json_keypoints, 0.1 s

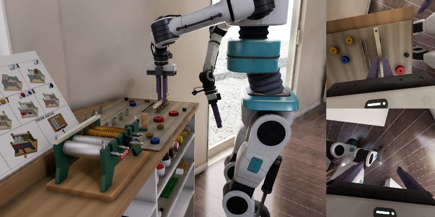R 164 -278 615, -30 14 -94, 4 -99 -17, 128. L 426 -58 797, 0 0 -100, -99 10 0, 13. Base. Camera 127 1267 1175, 21 -93 -30, -98 -21 -2
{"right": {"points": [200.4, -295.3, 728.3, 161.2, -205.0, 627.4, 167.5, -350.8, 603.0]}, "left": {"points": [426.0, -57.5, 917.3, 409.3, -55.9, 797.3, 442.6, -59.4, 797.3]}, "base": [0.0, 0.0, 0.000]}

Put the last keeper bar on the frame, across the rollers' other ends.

{"right": {"points": [200.2, -295.3, 728.5, 161.0, -205.0, 627.6, 167.4, -350.9, 603.2]}, "left": {"points": [425.1, -36.5, 955.2, 414.6, -35.5, 835.2, 435.0, -37.6, 835.1]}}
